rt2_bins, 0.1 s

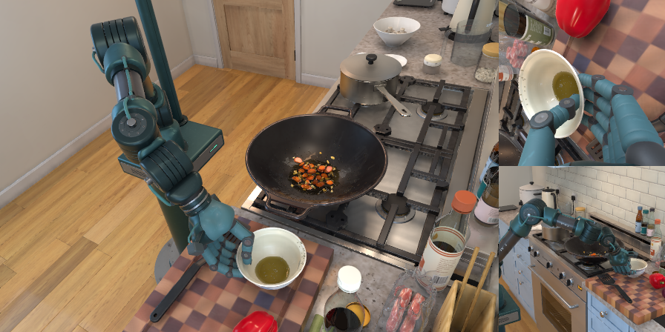R 637 -396 1018, 55 -1 -84, -73 -49 -47, 0, tips 0 -8 144, 35 2 144, 12 7 147, -12 7 146, -35 -2 144. Camera 925 -725 1655, -44 61 -66, 86 50 -10

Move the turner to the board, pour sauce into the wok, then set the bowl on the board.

0 128 128 124 128 128 128 255 128 128 128 128 128 128 128 128 128 128 128 128 128 128 128
